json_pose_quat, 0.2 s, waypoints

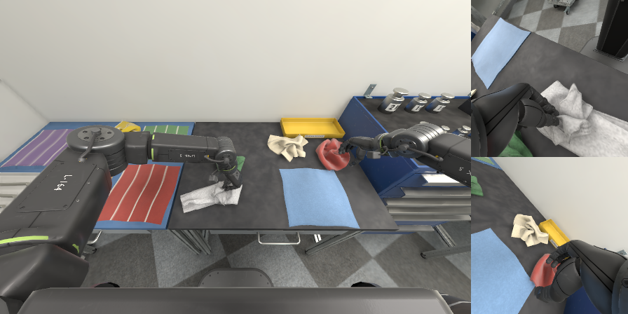R 496 -409 953, 0 0 -100, 98 18 0, 44, tips 13 11 104, 18 67 105, 3 68 105, -11 68 102, -23 70 92. L 437 36 839, 10 47 -88, 18 86 48, 0, tips 13 -32 106, 20 -42 105, 7 -43 107, -8 -36 47, -18 -35 43. Base. Head 0 50. Camera 131 -2 1395, 64 0 -77, 0 -100 0
{"right": {"position": [0.496, -0.409, 0.953], "rotation": [0.000, -0.641, -0.767, -0.001], "gripper": 0.044, "thumb": [0.013, 0.011, 0.104], "index": [0.018, 0.067, 0.105], "middle": [0.003, 0.068, 0.105], "ring": [-0.011, 0.068, 0.102], "little": [-0.023, 0.070, 0.092]}, "left": {"position": [0.437, 0.036, 0.839], "rotation": [0.025, 0.101, 0.963, 0.247], "gripper": 0.000, "thumb": [0.013, -0.032, 0.106], "index": [0.020, -0.042, 0.105], "middle": [0.007, -0.043, 0.107], "ring": [-0.008, -0.036, 0.047], "little": [-0.018, -0.035, 0.043]}, "base": [0.000, 0.000, 0.000], "head": [-0.001, 0.874]}

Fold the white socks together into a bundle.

{"right": {"rotation": [-0.002, -0.643, -0.766, 0.000], "gripper": 0.046, "index": [0.018, 0.068, 0.105], "ring": [-0.011, 0.069, 0.102], "little": [-0.023, 0.071, 0.092]}, "left": {"position": [0.435, 0.032, 0.836], "rotation": [0.024, 0.103, 0.964, 0.243], "thumb": [0.014, -0.054, 0.098], "index": [0.018, -0.035, 0.103], "middle": [0.004, -0.032, 0.101], "ring": [-0.008, -0.035, 0.047], "little": [-0.018, -0.034, 0.043]}, "head": [0.001, 0.874]}
